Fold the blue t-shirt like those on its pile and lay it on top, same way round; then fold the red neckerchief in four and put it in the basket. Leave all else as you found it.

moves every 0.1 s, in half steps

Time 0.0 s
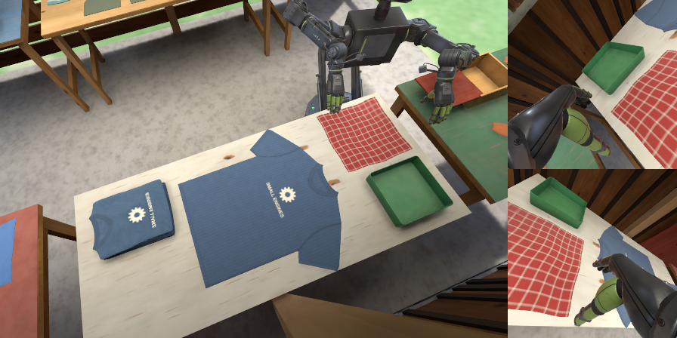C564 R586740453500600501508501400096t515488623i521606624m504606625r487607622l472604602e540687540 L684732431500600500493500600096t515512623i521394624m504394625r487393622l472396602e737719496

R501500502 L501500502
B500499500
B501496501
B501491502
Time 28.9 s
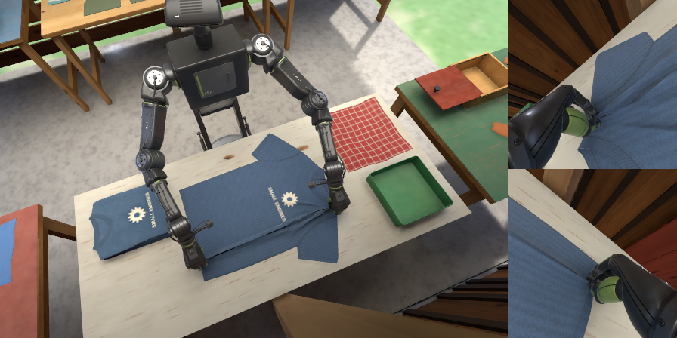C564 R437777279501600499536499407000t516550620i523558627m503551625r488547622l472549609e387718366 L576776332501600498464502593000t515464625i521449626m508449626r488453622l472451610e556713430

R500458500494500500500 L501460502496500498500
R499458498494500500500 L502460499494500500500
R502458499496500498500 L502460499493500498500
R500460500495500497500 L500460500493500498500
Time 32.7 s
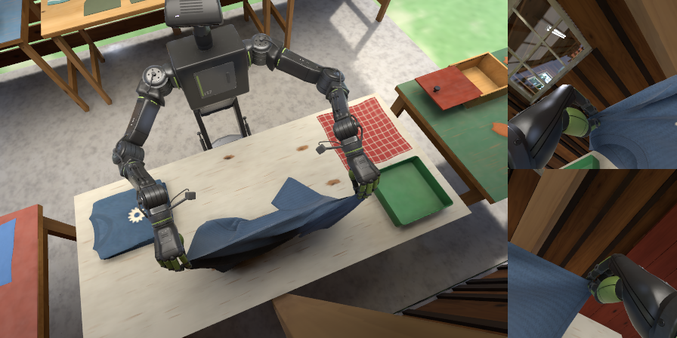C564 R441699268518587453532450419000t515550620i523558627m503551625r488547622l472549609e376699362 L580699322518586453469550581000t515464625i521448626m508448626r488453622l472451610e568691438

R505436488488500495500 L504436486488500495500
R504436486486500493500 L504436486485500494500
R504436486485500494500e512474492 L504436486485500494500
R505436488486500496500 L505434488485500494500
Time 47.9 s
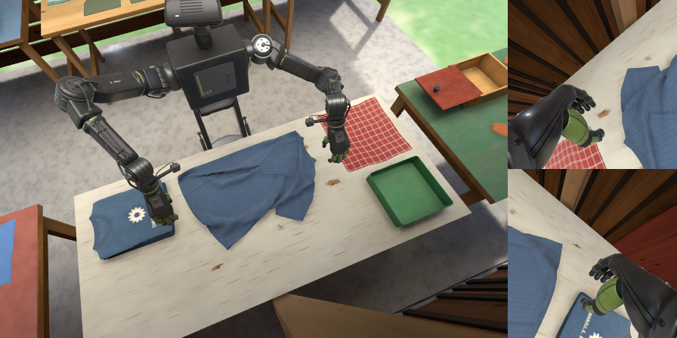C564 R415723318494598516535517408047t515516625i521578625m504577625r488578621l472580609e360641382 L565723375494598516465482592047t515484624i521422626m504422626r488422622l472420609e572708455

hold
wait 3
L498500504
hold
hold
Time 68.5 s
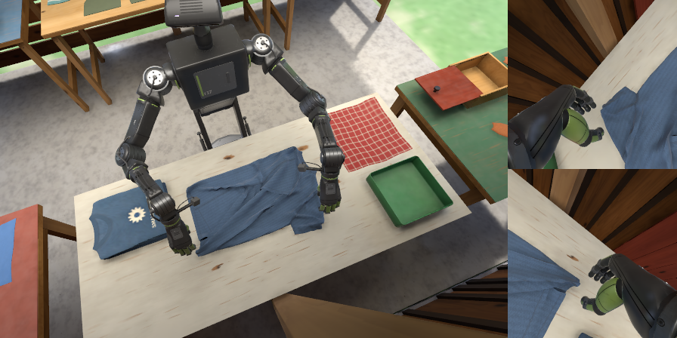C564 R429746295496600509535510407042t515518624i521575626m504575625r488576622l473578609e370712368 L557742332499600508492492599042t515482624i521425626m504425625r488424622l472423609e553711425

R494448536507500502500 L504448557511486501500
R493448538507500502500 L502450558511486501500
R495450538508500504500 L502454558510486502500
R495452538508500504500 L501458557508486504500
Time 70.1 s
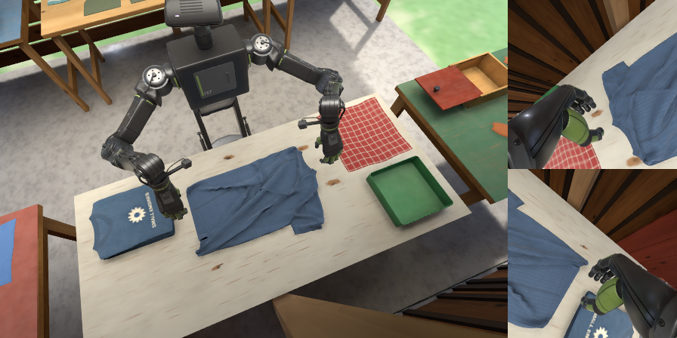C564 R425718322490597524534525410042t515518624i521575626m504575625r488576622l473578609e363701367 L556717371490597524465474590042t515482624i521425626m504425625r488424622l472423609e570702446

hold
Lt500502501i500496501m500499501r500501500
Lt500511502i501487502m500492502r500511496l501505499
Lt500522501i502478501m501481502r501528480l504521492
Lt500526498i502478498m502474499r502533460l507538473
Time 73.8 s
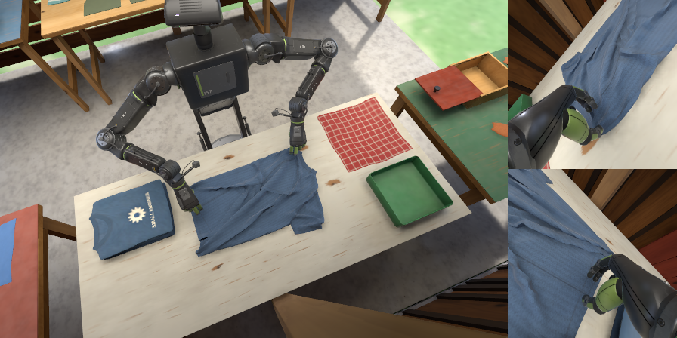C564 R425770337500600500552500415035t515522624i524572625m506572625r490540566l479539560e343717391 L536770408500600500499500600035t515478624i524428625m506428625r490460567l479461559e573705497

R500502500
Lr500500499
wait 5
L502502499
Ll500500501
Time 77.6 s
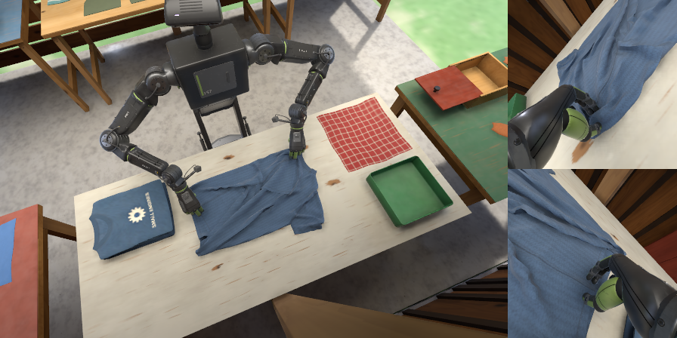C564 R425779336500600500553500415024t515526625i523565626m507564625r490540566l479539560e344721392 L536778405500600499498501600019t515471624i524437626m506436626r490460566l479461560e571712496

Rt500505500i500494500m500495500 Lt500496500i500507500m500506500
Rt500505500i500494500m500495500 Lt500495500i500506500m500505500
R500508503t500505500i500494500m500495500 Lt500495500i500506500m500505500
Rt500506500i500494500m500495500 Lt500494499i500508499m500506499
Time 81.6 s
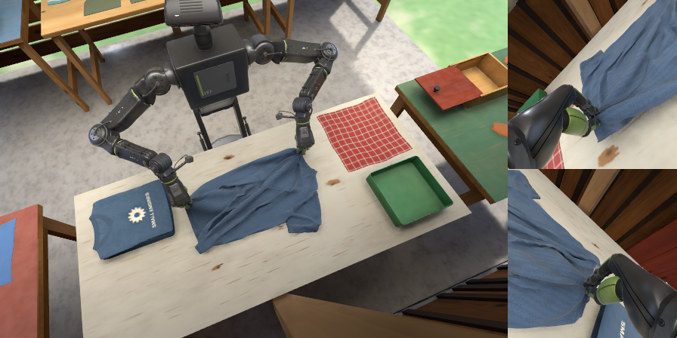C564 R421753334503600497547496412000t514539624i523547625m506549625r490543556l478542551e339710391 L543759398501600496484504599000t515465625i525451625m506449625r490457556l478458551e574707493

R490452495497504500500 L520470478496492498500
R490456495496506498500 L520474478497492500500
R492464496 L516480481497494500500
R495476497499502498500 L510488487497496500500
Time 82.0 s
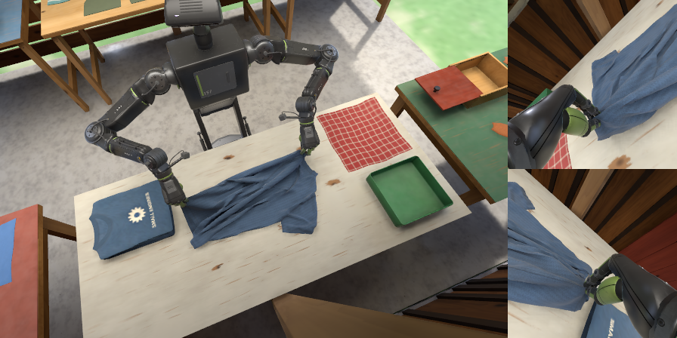C564 R419744333503600495544494410000t514539624i523547625m506549625r490543556l478542551e338707390 L547754393501600494479506597000t515465625i525451625m506449625r490457556l478458551e574708490

R496488498 L506494492
hold
hold
hold
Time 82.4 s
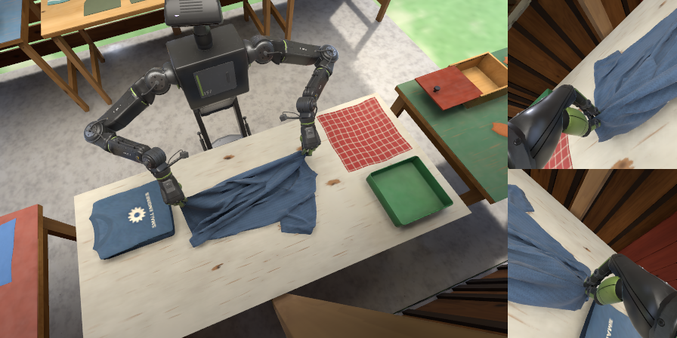C564 R419743333504600495544494410000t514539624i523547625m506549625r490543556l478542551e337706390 L548753393501600494478507597000t515465625i525451625m506449625r490457556l478458551e574708490

hold
hold
hold
hold
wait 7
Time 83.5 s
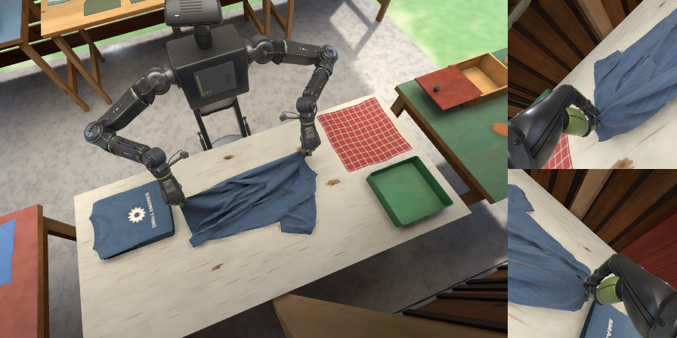C564 R419743333504600495544494410000t514539624i523547625m506549625r490543556l478542551e337706390 L548753393501600494478507597000t515465625i525451625m506449625r490457556l478458551e574708490

R500492497 L503494497500498500500
R502482493498502501500 L507486489
R502470487 L511478483500496500500
R504462483500502500500 L513470476500496500500
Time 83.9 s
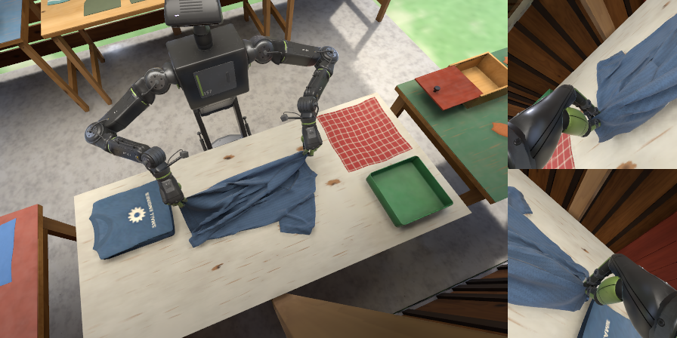C564 R420740331503600494543493410000t514539624i523547625m506549625r490543556l478542551e339706389 L549750390501600494476507597000t515465625i525451625m506449625r490457556l478458551e574709488

R504454481500504500500 L518462472500496500500
R505448478500504500500 L518460469500494500500
R505446475500504500500 L520458468500494500500
R505446475500504500500 L520456468499496498500
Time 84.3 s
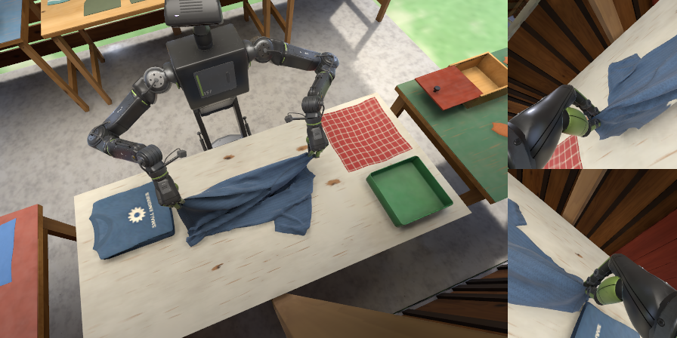C564 R421729326503600494540494409000t514539624i523547625m506549625r490543556l478542551e343706383 L553742384502600494473506596000t515465625i525451625m506449625r490457556l478458551e574711480

R505448475 L520456468499494498500
R506448476498504501500 L520456468500494500500
R505448475497504500500 L518456469500494500500
R505448475499504498500 L518456469499494498500
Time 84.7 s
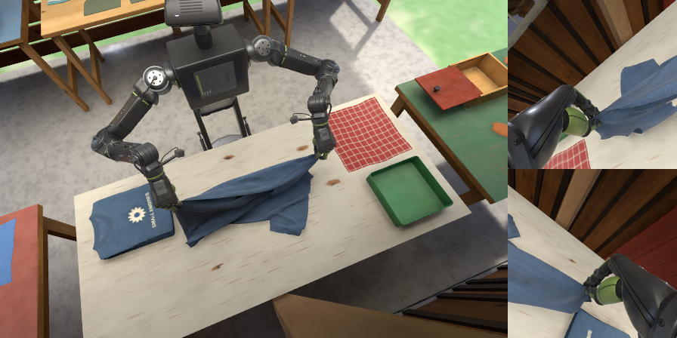C564 R422717320502600493538493408000t514539624i523547625m506549625r490543556l478542551e350704377 L558732376502600494469507595000t515465625i525451625m506449625r490457556l478458551e574711471

R505448475 L518456469
R505446475 L518456469500498500500
R506448474498502501500 L518456469500498500500
R506450474 L517456470
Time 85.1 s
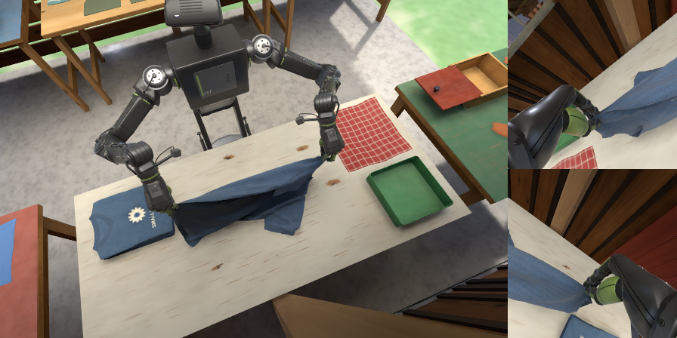C564 R424705314502600493537493407000t514539624i524547625m506549625r490543556l478542551e357700371 L562722369502600494467507594000t515465625i525451625m506449625r490457556l478458551e573709461

R505448472 L517454470499498498500
R505448472 L517454470499496498500
R505448472 L518454469
R505452472500502500500 L517456470500498500500
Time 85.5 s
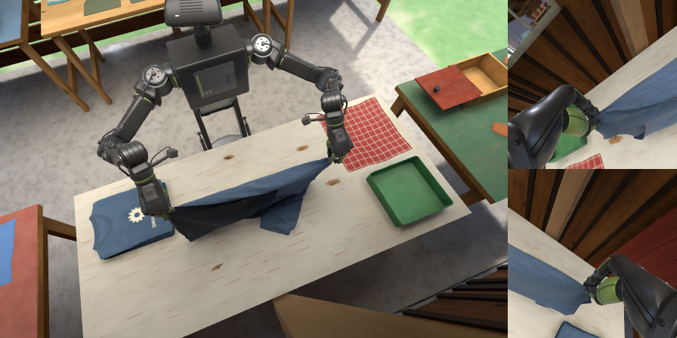C564 R425694307502600493536493407000t514539624i524547625m506549625r490543556l478542551e364694366 L566712362503600493465507594000t515465625i525451625m506449625r490457556l478458551e572705451

R506454474 L515458474
R505460478 L512464477
R501470483 L509472482499498498500
R501480489 L507482489
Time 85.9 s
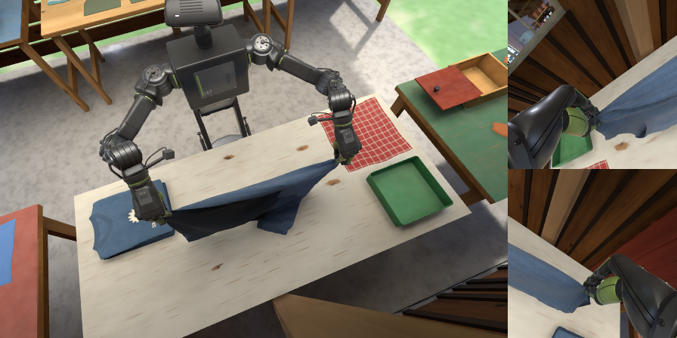C564 R426685302502600493536493407000t514539624i524547625m506549625r490543556l478542551e370688362 L568704356503600494464507593000t515465625i525451625m506449625r490457556l478458551e570701444

L503490497
R500496500
L500500503
hold
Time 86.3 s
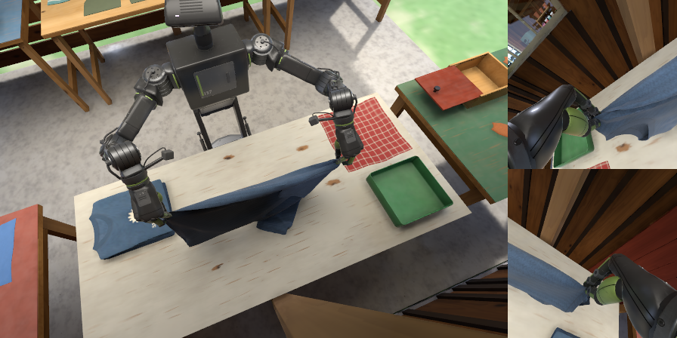C564 R427684301502600493536493407000t514539624i524547625m506549625r490543556l478542551e371687362 L569703355503600493464507593000t515465625i525451625m506449625r490457556l478458551e570700443

hold
hold
hold
L498500504
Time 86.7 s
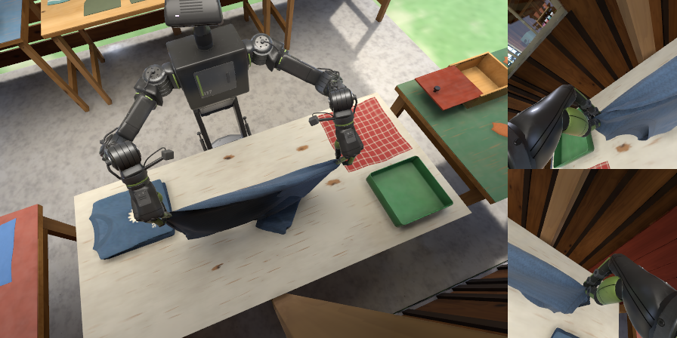C564 R427684301502600493536493407000t514539624i524547625m506549625r490543556l478542551e371687362 L569703355503600493464507593000t515465625i525451625m506449625r490457556l478458551e570700443

hold
hold
hold
hold
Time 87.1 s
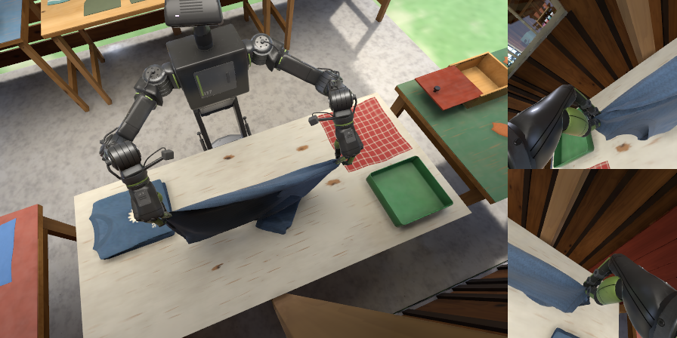C564 R427684301502600493536493407000t514539624i524547625m506549625r490543556l478542551e371687362 L569703355503600493464507593000t515465625i525451625m506449625r490457556l478458551e570700443

hold
hold
hold
hold
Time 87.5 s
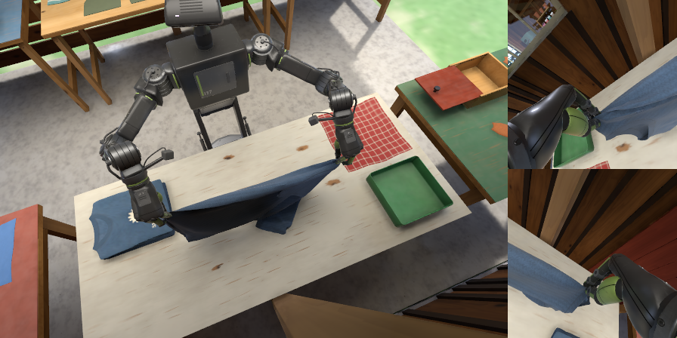C564 R427684301502600493536493407000t514539624i524547625m506549625r490543556l478542551e371687362 L569703355503600493464507593000t515465625i525451625m506449625r490457556l478458551e570700443

hold
hold
hold
hold
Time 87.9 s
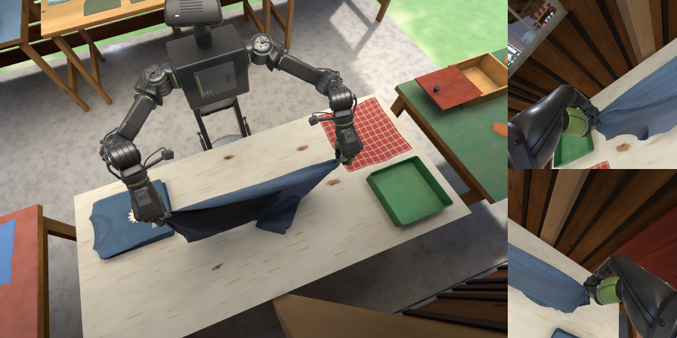C564 R427684301502600493536493407000t514539624i524547625m506549625r490543556l478542551e371687362 L569703355503600493464507593000t515465625i525451625m506449625r490457556l478458551e570700443

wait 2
R497500503t505536481i494483492m498484490
R496500501t504529487i496487494m498488493
R493500501t503521492i497491496m499491495l500500499
R493498501t502516495i499494498m499494497
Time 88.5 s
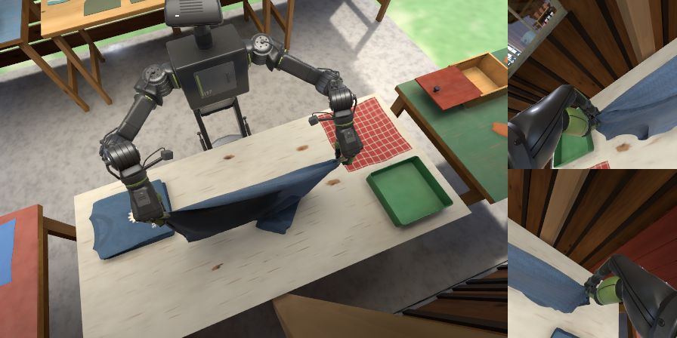C564 R426684301502600493536493407000t515538625i521548625m508549625r490543556l478542551e371687362 L569703355503600493464507593000t515465625i525451625m506449625r490457556l478458551e570700443

R493498501t502513496i501494498m498496498
R493498501t501511497i499496499m499496498
R493500501t500509497m499496498r500500501l501500501
R494500500t500508498i498497499m499497499r500499502l501499502
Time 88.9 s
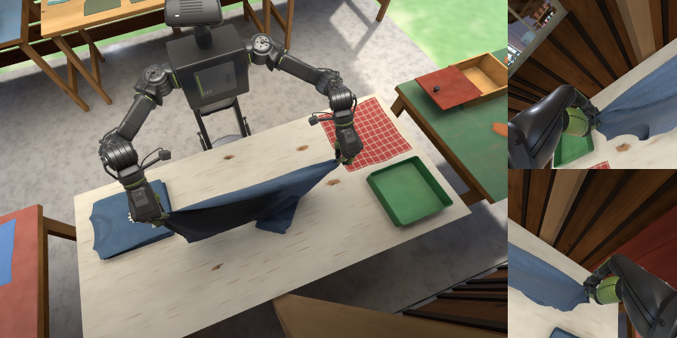C564 R425684300502600493536493407000t515538625i524548625m507550626r490543556l478542550e370687362 L569703355503600493464507593000t515465625i525451625m506449625r490457556l478458551e570700443

R494500500500500497500t500507498i499497499r500499503l501499503
R493498501t500506498r500499503l501499503
Rm500497499r500499503l500499503
Ri499497499r500499503l500499503
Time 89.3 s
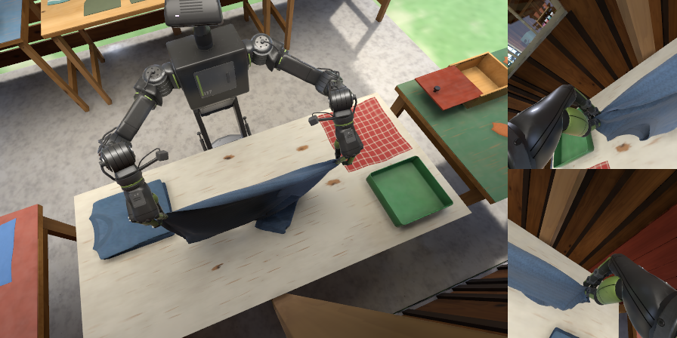C564 R424683300503600493536493407000t515537625i524549625m506550626r490542559l479540554e370687363 L569703355503600493464507593000t515465625i525451625m506449625r490457556l478458551e570700443

Rt500506499m500498499r500499503
Rl501500502
Rt500505499
Rr500500501
Rl500500501
Rr500500501
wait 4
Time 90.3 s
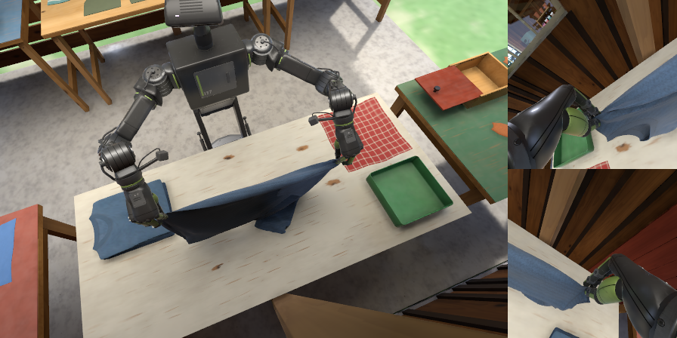C564 R424683300503600493535493407000t515537625i524549625m506551627r490541563l479540557e370687363 L569703355503600493464507593000t515465625i525451625m506449625r490457556l478458551e570700443

R494498500
R490498498e493488501
R489496499e494490502 Le504494505
R487496500
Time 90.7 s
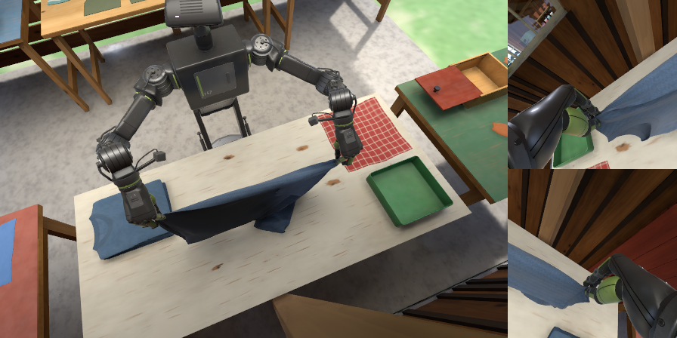C564 R422683299503600493535493407000t515537625i524549625m506551627r490541563l479540557e368686363 L569703355503600493464507593000t515465625i525451625m506449625r490457556l478458551e570700443

R489496499498500501500
R487500498
R487496498501500502500
R487496498
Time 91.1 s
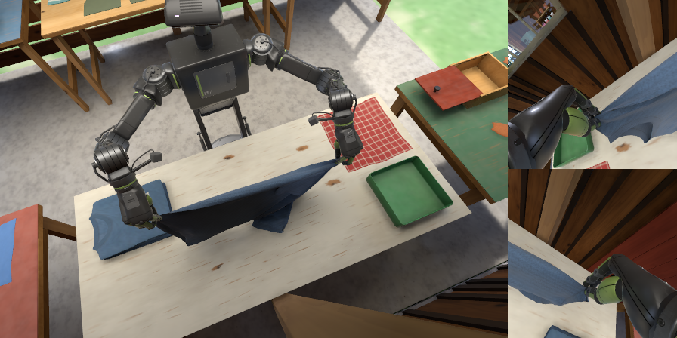C564 R420682298502600494535493407000t515537625i524549625m506551627r490541563l479540557e368686363 L569703355503600493464507593000t515465625i525451625m506449625r490457556l478458551e570699444

R489496499
R489496499
R487496498
R487496498
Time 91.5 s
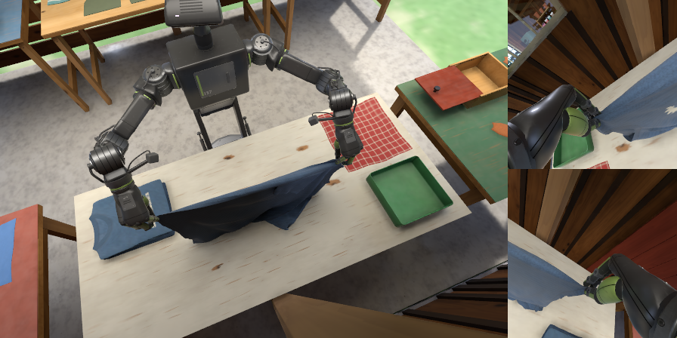C564 R418682297502600494536493407000t515537625i524549625m506551626r490541563l479540557e368685363 L569703355503600493464507593000t515465625i525451625m506449625r490457556l478458551e570699444

hold
hold
R497500503
hold
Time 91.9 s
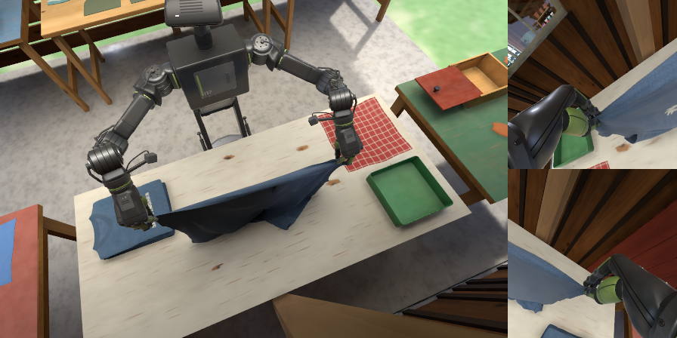C564 R417681297502600494536493407000t515537625i524549625m506551626r490541563l479540557e367685363 L569703355503600493464507593000t515465625i525451625m506449625r490457556l478458551e570699444

hold
hold
hold
hold
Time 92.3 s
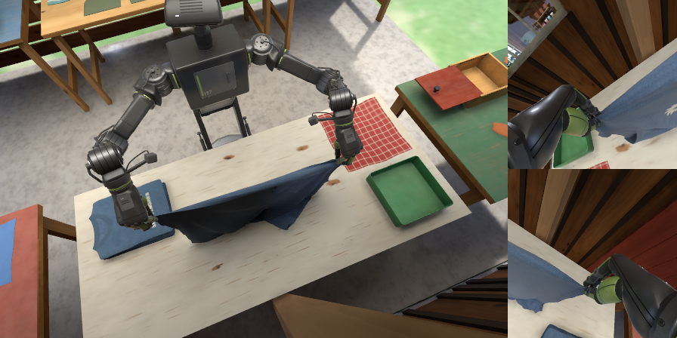C564 R417681297502600494536493407000t515537625i524549625m506551626r490541563l479540557e367685363 L569703355503600493464507593000t515465625i525451625m506449625r490457556l478458551e570699444

hold
hold
hold
hold
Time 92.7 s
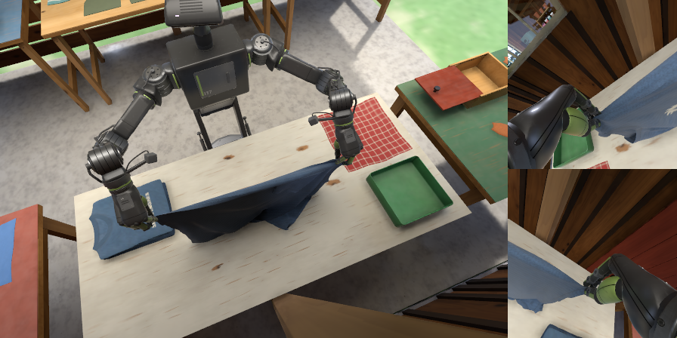C564 R417681297502600494536493407000t515537625i524549625m506551626r490541563l479540557e367685363 L569703355503600493464507593000t515465625i525451625m506449625r490457556l478458551e570699444

hold
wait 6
R499494498497500500500t501514495i498493497m499493496 L503494500497500500500
R502490493494500500500t502527489i495487495m499487493r500500499l500500499 L506488495496500498500
R507484489492500496500t504538480i493481491m498482489r500500497l500500498 L509484489493500498500
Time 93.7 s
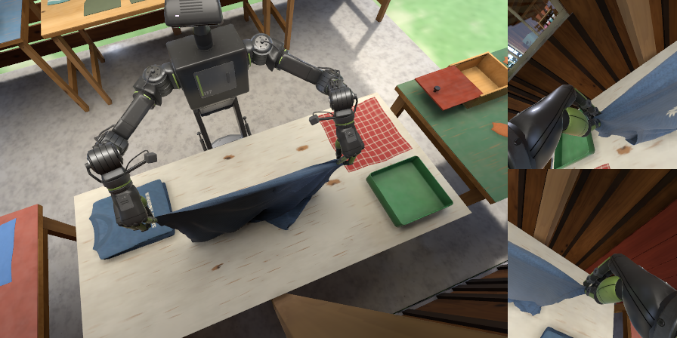C564 R418680296503600491535491407000t515539625i523550625m504547625r490541563l478540557e368685363 L569701354503600491464509593000t515464625i525451625m506449625r490457556l478458551e570699443

R508480485489500496500t505540477i492480489m499482488 L510480487492500496500
R509474482486500496500t506539478i494478489r500500497l501501498 L511474483489500496500
R512470480485500494500i493479489r500500497l501501498 L513468478488500495500
R515464474481500493500m498486490l501501498 L515462474484500493500
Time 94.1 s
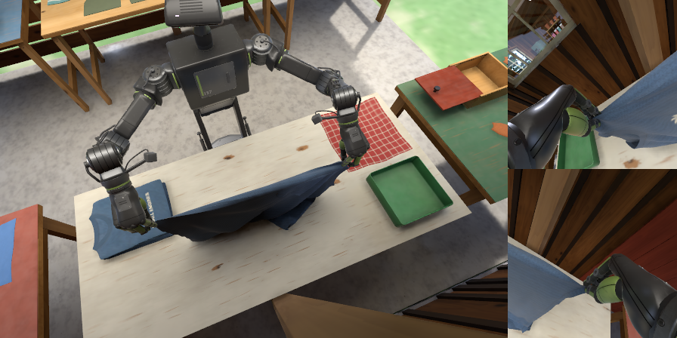C564 R421674291507598481535480408000t516541624i525549625m506545623r490541559l479541554e370684363 L572695349506598483465518592000t515464625i525451625m506449625r490457556l478458551e569697441

R517458470478500492500r500501497l500500498 L517456470482500491500
R515456469477500491500l500500498 L518454469482500491500
R517456470478500490500 L520454470482498494500
R514456470478500492500r499501499l500501498 L518454469481500493500
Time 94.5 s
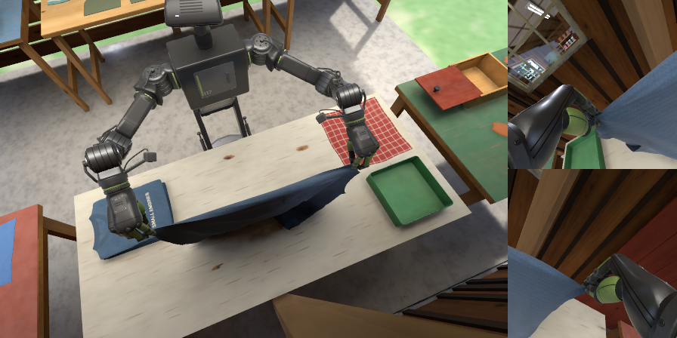C564 R425665283513593466533464413000t516541624i525549625m506545623r490542557l479541552e373682361 L575685341511595471466531589000t515464625i525451625m506449625r490457556l478458551e568695438

R514454470478500492500r499501499 L518452469481500493500
R515454469477500491500 L517454470481500493500
R514456470477500491500r500501499 L517454470481500493500
R514456470477500491500 L517454470479500491500
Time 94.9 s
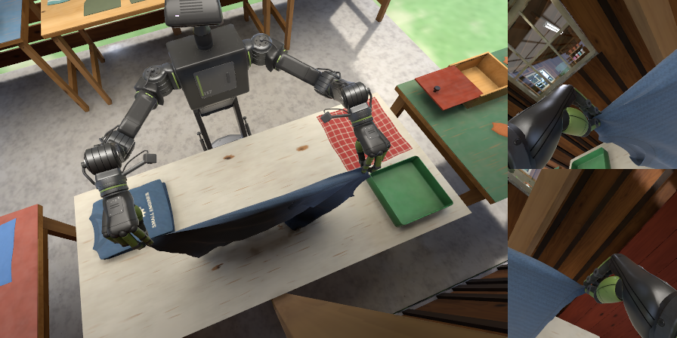C564 R428655276518586452531449420000t516541624i525549625m506545623r490543556l478542551e377680360 L579675334515589458468545583000t515464625i525451625m506449625r490457556l478458551e566692434

R514454470477500491500 L515452469479500491500
R512454471477500491500 L515454471479498491500
R512454471477502491500 L515454471479498491500
R512454471478502492500 L515452471479500491500
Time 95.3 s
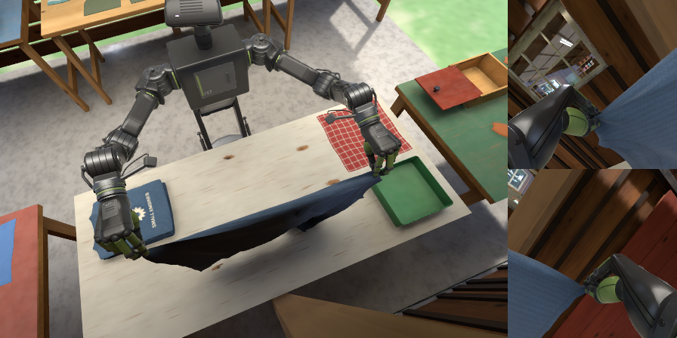C564 R432645268523576439527435429000t516541624i525549625m506544623r490543556l478542551e381678359 L582665326521581446471558576000t515464625i525451625m506449625r490457556l478458551e564689430

R512454471478500492500m498486491 L515452471478500492500
R512454471477500491500 L515454471478500492500
R512456471477500491500 L515454471479500491500
R511458475478500492500 L513458476482500491500
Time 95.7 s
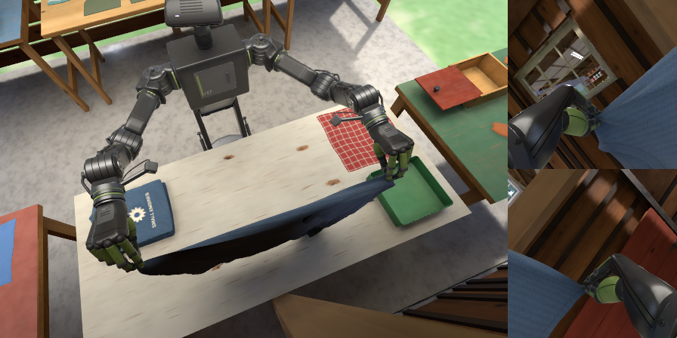C564 R435635261528564428523423440000t516541624i524549625m506544623r490543556l478542551e387675359 L585655319524572434475570567000t515464625i525451625m506449625r490457556l478458551e561686426

R508464478482500494500 L512462480482498491500
R506470482485500494500 L509468482485498494500
R504474486486502496500 L508474485488500495500
R502480490489502496500 L506478492490500495500
